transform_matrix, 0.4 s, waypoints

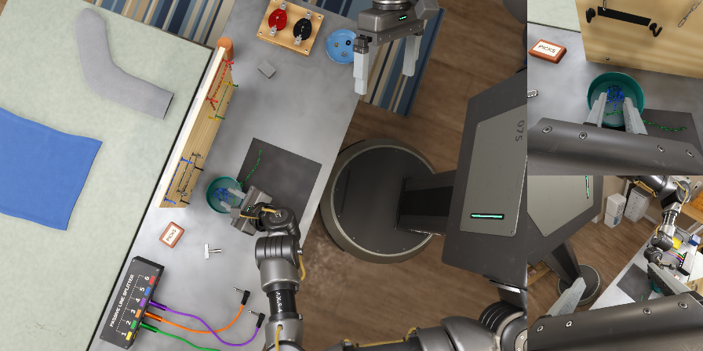R 344 -133 392, -25 73 -63, 74 57 37, 110. L 603 134 37, 69 -20 -69, -27 -96 1, 30. Base. Camera 513 142 1088, 1 -8 -100, -98 -20 0
right matrix: -0.628 0.738 -0.246 0.344 0.377 0.566 0.733 -0.133 0.680 0.368 -0.634 0.392; gripper: 0.110
left matrix: 0.667 -0.272 0.693 0.603 -0.185 -0.962 -0.200 0.134 0.721 0.005 -0.692 0.037; gripper: 0.030
base: 0.000 0.000 0.000

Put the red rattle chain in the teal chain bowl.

right matrix: -0.629 0.738 -0.246 0.344 0.377 0.566 0.733 -0.133 0.680 0.368 -0.634 0.392
left matrix: 0.658 -0.212 0.723 0.594 -0.141 -0.977 -0.158 0.046 0.740 0.002 -0.673 0.169
